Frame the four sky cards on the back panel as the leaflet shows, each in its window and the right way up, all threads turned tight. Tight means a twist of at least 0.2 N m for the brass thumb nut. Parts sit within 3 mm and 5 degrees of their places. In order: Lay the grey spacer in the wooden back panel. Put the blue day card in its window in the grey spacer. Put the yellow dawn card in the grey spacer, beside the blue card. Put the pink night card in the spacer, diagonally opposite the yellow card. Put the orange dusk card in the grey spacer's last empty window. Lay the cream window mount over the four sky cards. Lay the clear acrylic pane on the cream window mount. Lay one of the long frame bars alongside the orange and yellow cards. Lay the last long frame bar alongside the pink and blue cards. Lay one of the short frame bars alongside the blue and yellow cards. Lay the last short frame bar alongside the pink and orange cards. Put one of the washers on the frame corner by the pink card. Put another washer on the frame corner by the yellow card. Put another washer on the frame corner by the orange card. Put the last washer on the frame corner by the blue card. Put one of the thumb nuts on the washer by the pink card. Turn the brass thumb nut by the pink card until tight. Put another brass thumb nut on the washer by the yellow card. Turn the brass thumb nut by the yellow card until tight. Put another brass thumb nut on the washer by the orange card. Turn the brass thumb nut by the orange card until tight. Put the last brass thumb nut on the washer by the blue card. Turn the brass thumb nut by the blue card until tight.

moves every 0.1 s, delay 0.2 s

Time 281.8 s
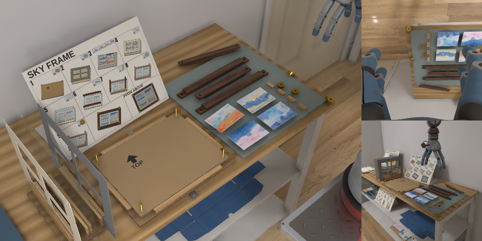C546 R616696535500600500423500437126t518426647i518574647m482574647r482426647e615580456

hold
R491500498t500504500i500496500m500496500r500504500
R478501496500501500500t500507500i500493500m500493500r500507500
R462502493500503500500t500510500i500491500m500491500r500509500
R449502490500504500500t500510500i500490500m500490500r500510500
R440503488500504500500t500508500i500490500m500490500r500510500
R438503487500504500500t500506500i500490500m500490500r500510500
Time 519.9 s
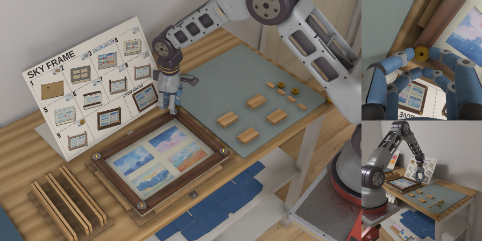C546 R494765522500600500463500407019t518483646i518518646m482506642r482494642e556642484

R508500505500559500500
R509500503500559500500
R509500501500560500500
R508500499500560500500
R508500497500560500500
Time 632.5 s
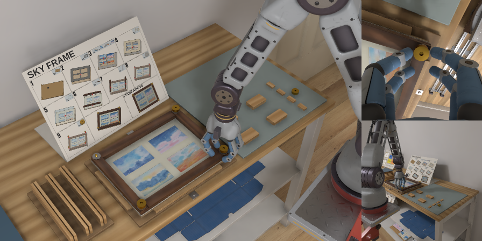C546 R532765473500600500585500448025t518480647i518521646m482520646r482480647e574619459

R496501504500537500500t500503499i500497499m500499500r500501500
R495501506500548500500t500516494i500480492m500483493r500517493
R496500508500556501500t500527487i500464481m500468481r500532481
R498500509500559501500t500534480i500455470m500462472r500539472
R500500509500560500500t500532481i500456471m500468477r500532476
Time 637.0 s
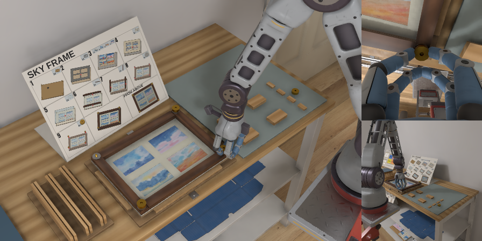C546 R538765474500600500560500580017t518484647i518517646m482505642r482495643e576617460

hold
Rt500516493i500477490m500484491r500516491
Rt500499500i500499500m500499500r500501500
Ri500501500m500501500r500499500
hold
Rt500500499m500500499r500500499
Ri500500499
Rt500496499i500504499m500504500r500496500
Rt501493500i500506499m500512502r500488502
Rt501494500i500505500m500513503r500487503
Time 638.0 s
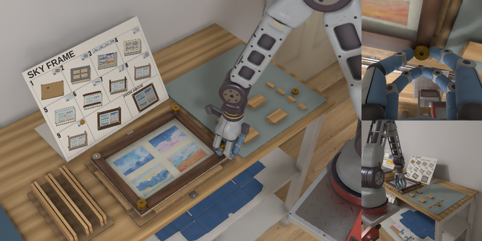C546 R538765474500600500560500580023t517481646i518520647m482507643r482493643e576617460

Rt501499501i500501501m500511503r500489503
hold
Rt500502500m500503501r500497501
R501494501i500499500
R502484502500499500500m500501500r500499500
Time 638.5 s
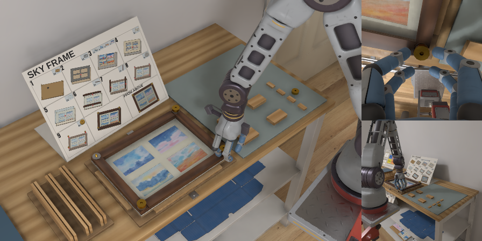C546 R538765474500600500560500580033t519475647i518525647m482520646r482479646e576617460

R510482512500492500500m500501500
R522490528500481500500r500499500
R531498541500473500500
R536502545500469500500
R537503546501468500500
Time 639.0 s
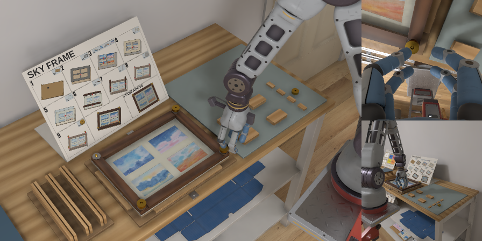C546 R541760478500600500553500585031t519477646i518524647m482523646r482477647e584614461

R537503547501468500500
R537503547501468499500
R538503547501467499500
R537503547501467499500
R537503547501468499500
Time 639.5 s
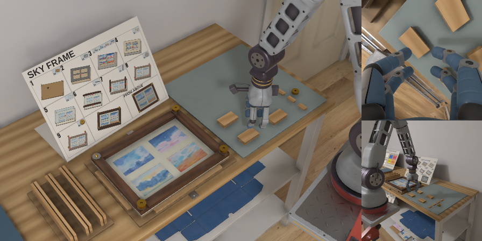C546 R562761505499600500493500600031t519477646i518524647m482523646r482477647e593614474

R537503547501468499500
R537503547500468500500
R537503547500468500500
R537503547501467499500
R536503547501468499500
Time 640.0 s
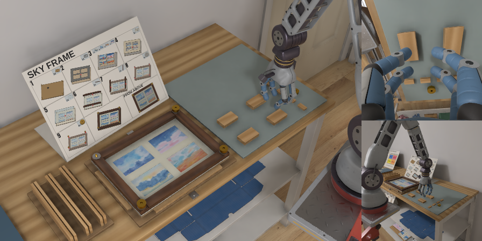C546 R580762527499600500443500582031t519477646i518524647m482523646r482477647e603617489

R535503545501469499500
R530502538501474499500
R521502527501481499500
R512502516500489500500
R505500507500495500500
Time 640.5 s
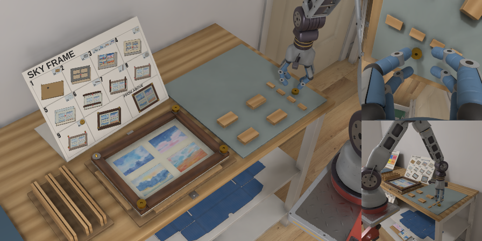C546 R601764554499600500406500534031t519477646i518524647m482523646r482477647e613623501

R501500502
hold
hold
hold
R499508496
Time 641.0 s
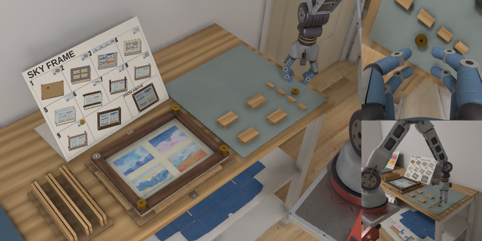C546 R604764558500600500403500524031t519477646i518524647m482523646r482477647e615624504

R499515493
R499518494
R499515497
R499514499
R500512499
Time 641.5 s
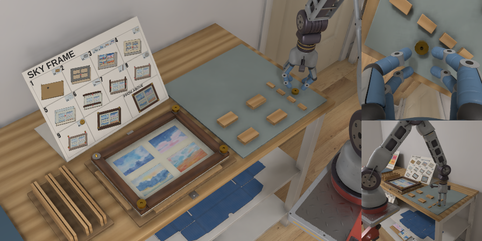C546 R604769556500600500403500524031t519477646i518524647m482523646r482477647e614626506

R500508500
hold
hold
hold
Rt500503500i500496500m500497500r500504500
Rt500507500i500494500m500493500r500507500
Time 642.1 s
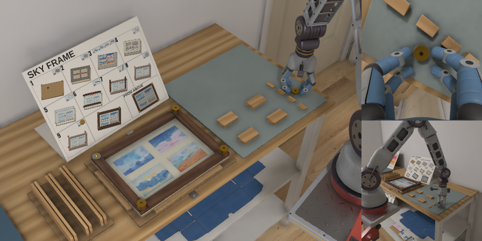C546 R603774556500600500403500524031t519477646i518524647m482523646r482477647e613629510

Ri500494500m500495500r500505500
Rt500505500i500494500m500495500r500505500
Rt500499500i500499499m500495500r500505500
Rt500504498i500493497m500495498r500505498
Rt500510496i500485494m500489495r500512495
Rt500516494i500478491m500483492r500517492
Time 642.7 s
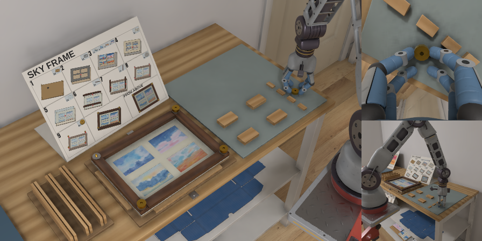C546 R603774556500600500403500524022t519482647i518519648m482516647r482484647e613629510

Rt500516494i500478491m500485493r500515493
Rt500516494i500477491
Rm500490496
hold
hold
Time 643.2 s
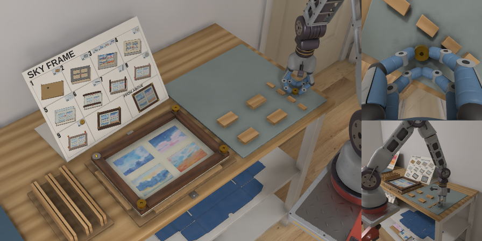C546 R603774556500600500403500524018t519483646i518518646m482506642r482494643e613629510

R498488499
R493478496500497500500
R477481487500487500500
R459490478500478500500
R448494472500473500500
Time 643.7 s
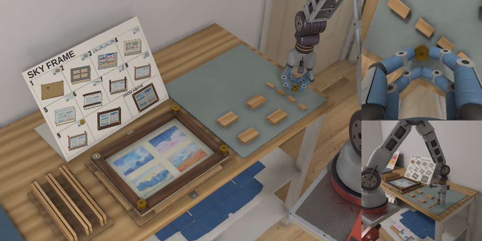C546 R601768554500600500402500520018t519483646i518518647m482506643r482494643e613626506

R446495470500472500500
R446496471500472500500
R447496471500472500500
R447496471499471500500
R446495470499471501500
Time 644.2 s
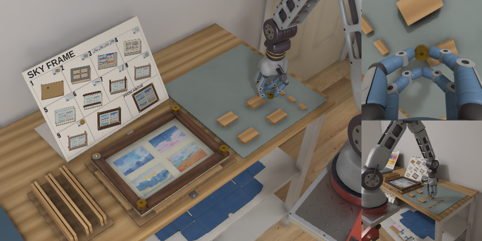C546 R573765539500600501404501471018t519483646i518518647m482506643r482494643e599623496

R446496470500472501500
R446496471500472501500
R446496471499472500500
R447495471499472500500
R447495471500471501500
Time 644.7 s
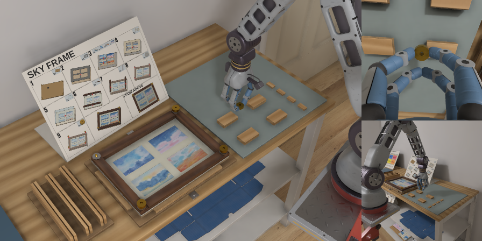C546 R544763523500600501433501426018t519483646i518518647m482506643r482494643e584623486

R446495471500471501500
R446496471499472500500
R446496471499472500500
R446496471500472501500
R446496471500472501500
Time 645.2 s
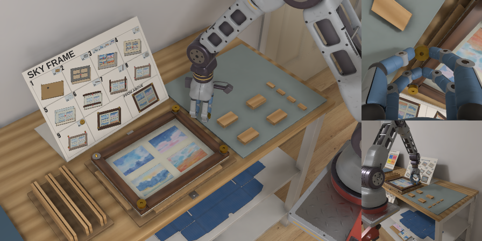C546 R518761509501600500474500403018t519483646i518518647m482506643r482494643e570626476

R446496471500472501500
R446496471499472500500
R446496470499472500500
R446496471500472501500
R446495471500471501500
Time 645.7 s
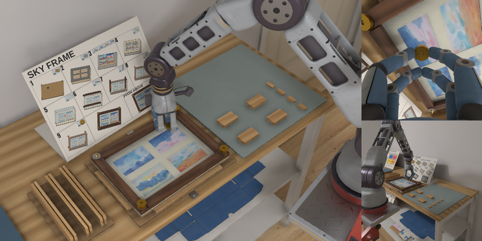C546 R486758492501600500532500405018t519483646i518518647m482506643r482494643e556634468

R446496471500471500500
R446496470500472500500
R447496470500472501500
R448496472500473501500
R451497474500475501500
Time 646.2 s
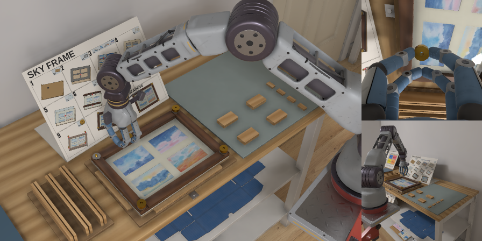C546 R457756475501600500576500435018t519483646i518518647m482506643r482494643e541648460

R462498479499480500500
R474498486499486500500
R487499494500493501500
R495499498
hold
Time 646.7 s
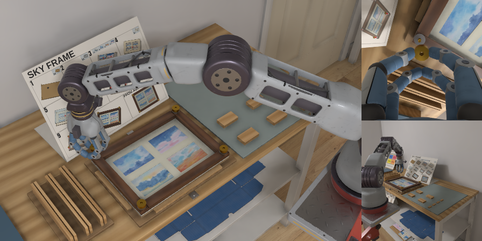C546 R438755465501600500594499465018t519483646i518518647m482506643r482494643e529668454

R500500500
R501502501
R502509504
R503517507
R503519507
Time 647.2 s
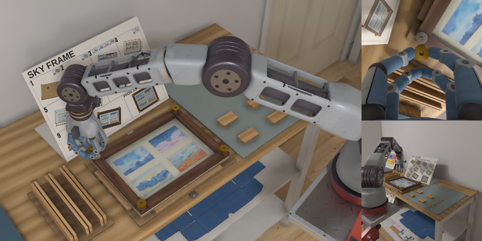C546 R437755464500600500594500467018t519483646i518518647m482506643r482494643e528669454

R502514505
R501507502
hold
R500500500
hold
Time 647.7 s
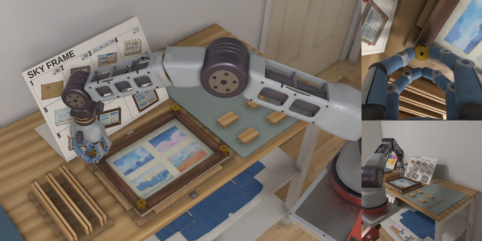C546 R438762467500600500594500467018t519483646i518518647m482506643r482494643e528671455

hold
R500502500
R500504500
R500505500
R500504500
R500505500
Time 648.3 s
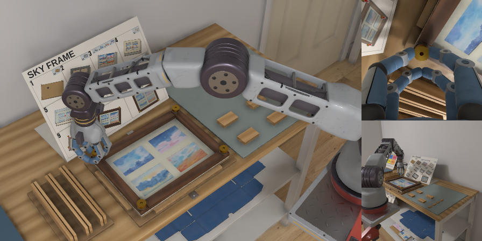C546 R438763467500600500594500467018t519483646i518518647m482506643r482494643e527671455

R500504500
R500503500
R500500500
hold
hold
hold
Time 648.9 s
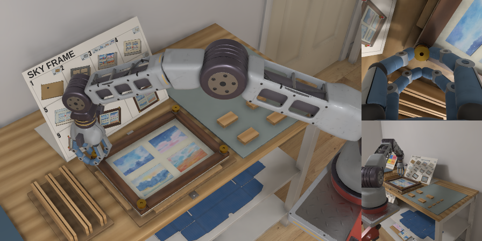C546 R438764467500600500594500467018t518483646i518518647m482506643r482494643e527672455

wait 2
R499500501500512500500
R497500502500526500500
R495501504500541500500
R494500506500552500500
R495500507500557500500
R497501508500559500500
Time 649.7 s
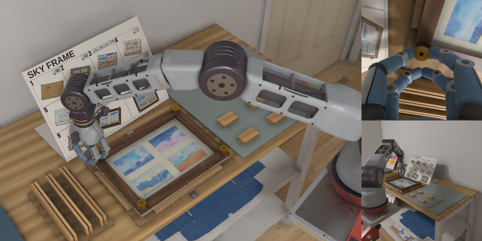C546 R437764468500600500577500436018t518483647i518517647m482506643r482494643e527674456

R499501509500559500500
R500500509500559501500
R502500509500559501500
R504500508500559500500
R506501507500559500500
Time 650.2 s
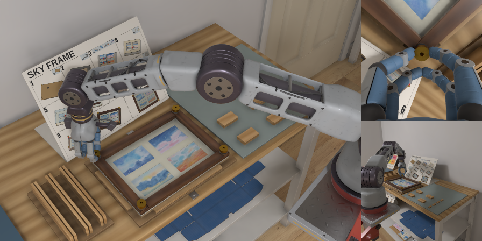C546 R435764472500600500481500402018t518483647i518518647m482506643r482494643e526677458

R507501505500559500500
R508500503500559500500
R509501502500560500500
R509501500500560500500
R508500498500559500500
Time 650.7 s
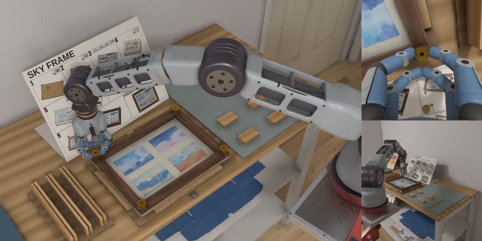C546 R438764475500600500404500472018t518483646i518518647m482506643r482494643e527674459

R508500496500559500500
R507500495500559501500
R505501493500559500500
R504500492500559500500
R502500492500559500500
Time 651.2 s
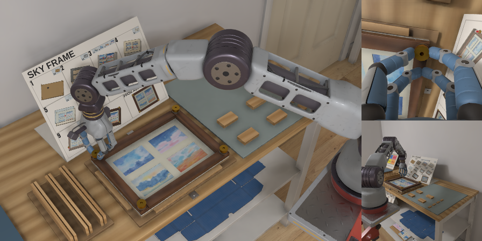C546 R443764474500600500432500573018t518483647i518518647m482506643r482494643e530667459

R500501492500559500500
R498501492500559500500
R497500492500559500500
R495500493500559500500
R494501494500559500500
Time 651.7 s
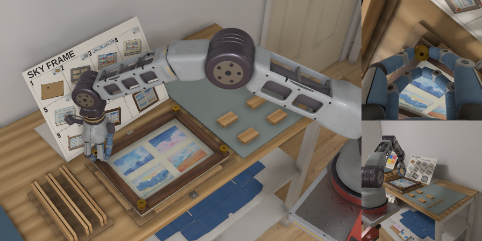C546 R444765470500600500533500594018t518483647i518518647m482506643r482494643e530666457

R493501496500560500500
R492500498500556500500
R495500499500535500500
R498501500500513500500
Rt500516493i499478491
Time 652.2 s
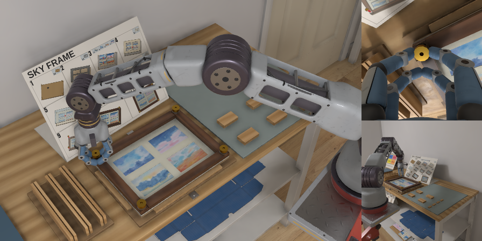C546 R440764467500600500599500516018t518483647i518518647m482506643r482494643e528669455

hold
Rt500512495i499483494m500493497r500508497
R501500500500499500500t500504499i500494499m500497499r500503499
R501500500500495500500t500499500i500501500m500501500r500499500
R503501501500481500500
R505501502500465500500m500501500
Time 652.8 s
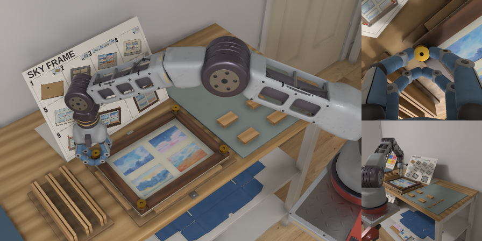C546 R440764467500600500600500505019t518483647i518518647m482506643r482494643e528670455

R507500503500453500500t500499500i500500499r500499500
R507500504500446500500t500498500i500502500m500503500r500497500
R506500505500443500500t500496499i500504500m500504500r500496500
R505499507500442500500i500503500
R504500507500442499500t500499500i500501500m500507502r500493502
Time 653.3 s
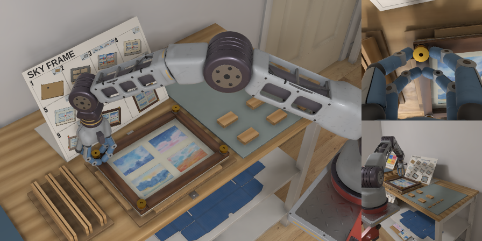C546 R442765468500600500575500566024t518480647i518520647m482508643r482492643e529667456

R502500508500442500500t500501500m500508502r500492502
R499501509500442500500m500508503r500492503
R498499509500442500500m500506502
R496500507500442500500r500497501
R495500506500442500500r500498500
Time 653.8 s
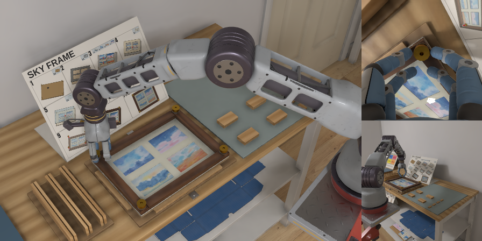C546 R444765472500600500478500598029t518478646i518522647m482518645r482482645e530666458

R493501505500442500500m500501500
R492500504500442500500m500501500r500499500
R491500502500442500500
R491500500500442500500
R492500498501442500500
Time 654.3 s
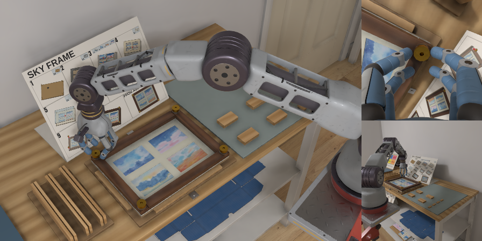C546 R441765475500600500404500528028t518478646i518522647m482521646r482479646e529670460

R492500497501442500500
R493500495500442500500
R494500494500442500500
R496500492500442500500
R498500492500442500500
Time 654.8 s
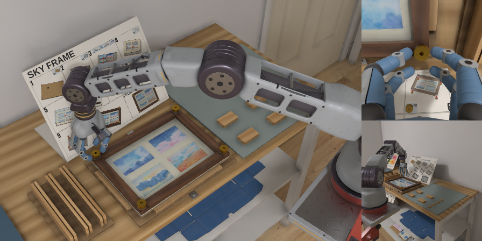C546 R437765474500600500430500429028t518478646i518522647m482521646r482479646e526676459

R499500492500442500500
R501500492500442500500
R503500492500442500500
R505500493501442500500
R506499494501442500500
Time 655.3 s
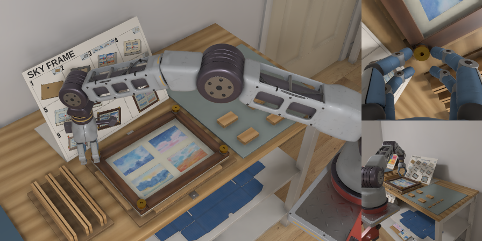C546 R435765470500600500519500402028t518478646i518522647m482521646r482479646e526676457

R506500495500446500500
R504500497500466500500
hold
R501500500500498500500
hold
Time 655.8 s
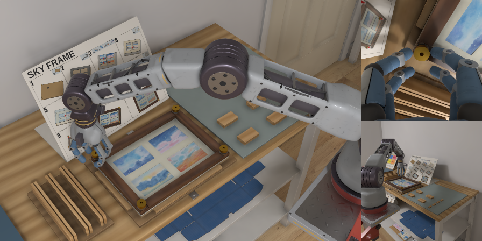C546 R438764467500600500594500467028t518478646i518522647m482521646r482479646e527672455

hold
R499500500500501499500t500501500i500497499m500499500r500501500
R499500500500503499500t500504500i500494499m500495500r500504500
R499501500500509500500t500504500i500495500
R498500501500518500500t500504500i500501500m500495500r500504500
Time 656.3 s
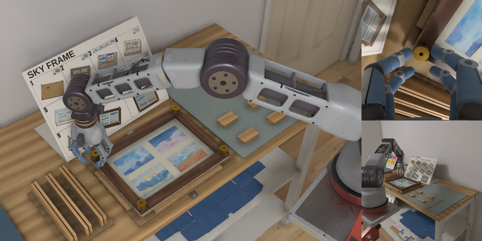C546 R438764467500600500595500468028t518478646i518522647m482521646r482479646e527672455

R495500503500535500500t500501500i500499500m500499500r500501500
R494501505500551500500t500504498i500493497m500495498r500504498
R495500507500559500500t500507497i500487496m500490496r500510496
R496500508500560500500t500510496i500485494m500487494r500513495
R498500509500560500500i500486495m500491496
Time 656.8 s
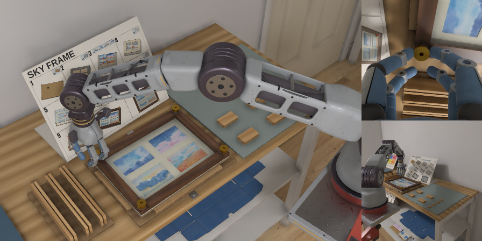C546 R437765468500600500575500434023t518481647i518520647m482516646r482483646e526675456

R499500509500560501500t500510497i500485495m500495498
R501500509500560501500
R503500508500560500500
R505500507500560500500
R507500506500559500500
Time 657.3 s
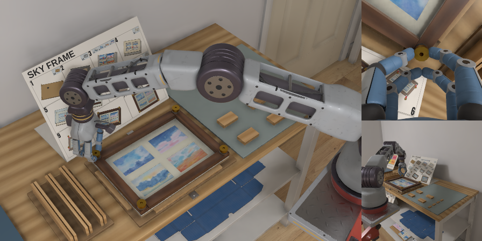C546 R436765473500600500464500407019t518483646i518518646m482506642r482493642e526677458

R508500504500559500500
R508500503500560500500
R509500501500560500500
R509500499500560500500
R508500497500560500500
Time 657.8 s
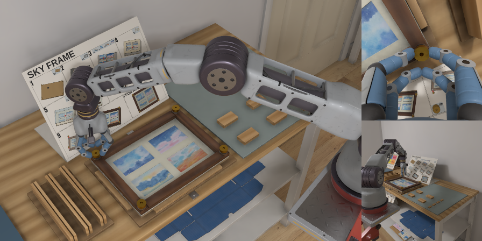C546 R439765475500600500401500490019t518483646i518518646m482506642r482493642e528672460

R507500495500560500500
R506500494500560500500
R505500492500560500500
R503500492500560500500
R501500492500560500500
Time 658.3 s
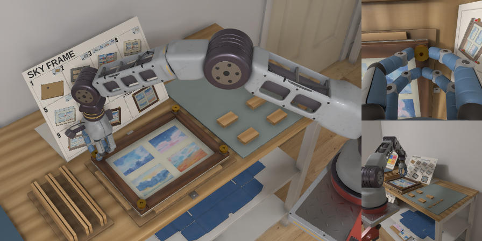C546 R443765473500600500447500585019t518482646i518517646m482506642r482493642e530667459

R499500492500560500500
R497500492500560500500
R495500493500560500500
R494500494500560500500
R493500495500560500500
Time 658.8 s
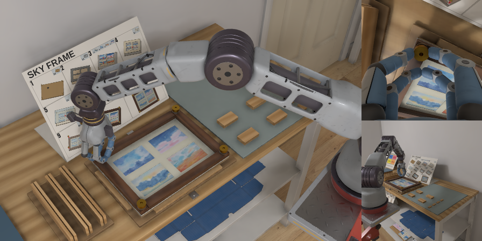C546 R443765469500600500542500591019t518482646i518517646m482506642r482493642e530666456

R492500497500556500500
R495500499500535500500
R498500499500513500500
Rt501509497i499488496m500499500r500501500
R500500500t501505498i499493498m500503502r500497502
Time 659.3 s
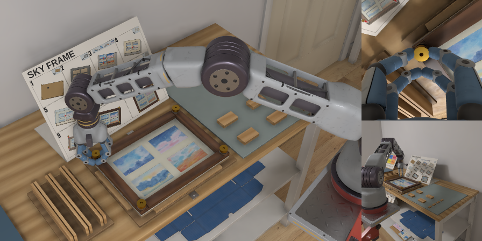C546 R440765467500600500600500506019t518482646i518517646m482506642r482493642e528670455

Rt500503499i500496499
R500500500500499500500t500501500i500498500m500501500r500499500
R501500500500495500500t499500500i500499500m500498499r500502499
R503500501500481500500i500500499m500499499r500501499
R505501501500465500500t500499499i500500499m500500499r500500499
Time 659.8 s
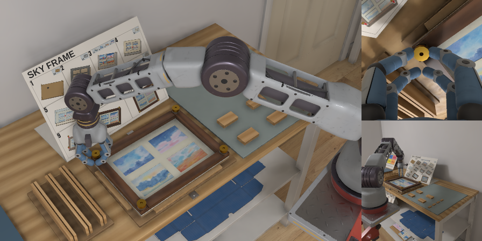C546 R440765467500600500600500505021t518481647i518518647m482508644r482491644e528670455

R506500503500453500500i500501499m500501499r500499499
R507500504500446500500t500497500i500502500m500503500r500497500
R506500506500443500500i500502500
R505500507500442500500i500501500m500503500r500497500
R503500508500442500500t501500500m500508502r500493502
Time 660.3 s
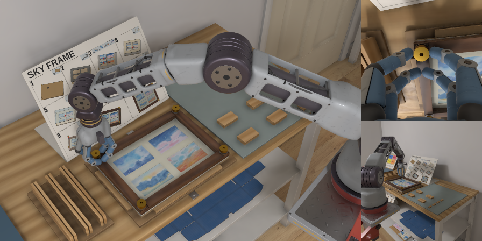C546 R442765468500600500575500566025t518479646i518520646m482508642r482491642e529667456

R502500508500442500500t500501500m500509503r500492503
R500500509500442500500m500508503r500492503
R498500509500442500500m500505502r500495502
R496501508500442500500m500503501r500497501
R494500506500442500500i500501500m500502501r500498501
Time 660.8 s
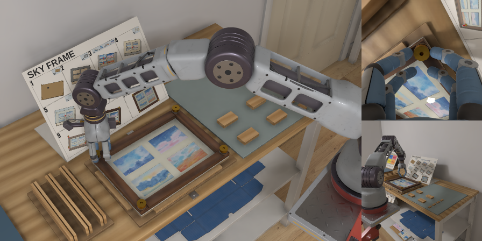C546 R444765472500600500478500598027t518479646i518521646m482518645r482482645e530666458

R493499505500442500500
R493500503500442500500
R492501502500442500500
R491500500500442500500
R491500498500442500500
